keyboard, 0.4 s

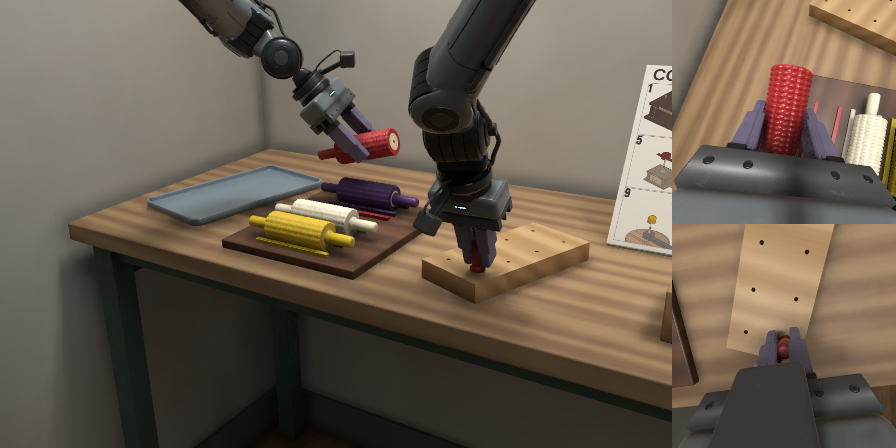R 185 401 935, 23 91 34, 84 0 -54, 16. L 42 326 1252, 67 74 -8, -42 28 -87, 46. Base. Camera 459, -1 35 94, 100 3 0

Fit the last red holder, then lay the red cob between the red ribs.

R> r61 w2 j1 x16 L> x10
